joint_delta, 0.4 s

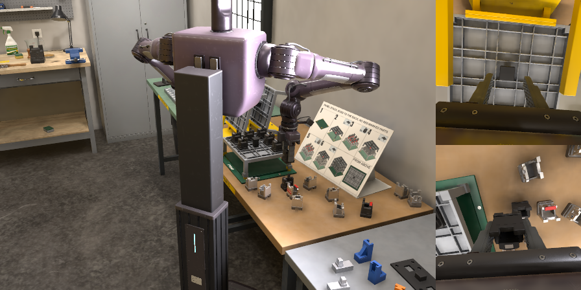R joints 72 53 -109 127 -69 -28 26, 283 -180 134, 0 -1 -100, -71 -71 1, 45. L joints 75 61 -121 77 14 20 81, 629 303 185, 66 -57 -49, 65 76 0, 50. Torso joints 925. Base. Camera -1256 -723 906, 79 45 -41, 49 -87 -2

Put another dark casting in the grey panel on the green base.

R585272491403473599622487 L501501499502500500500500 B500500500
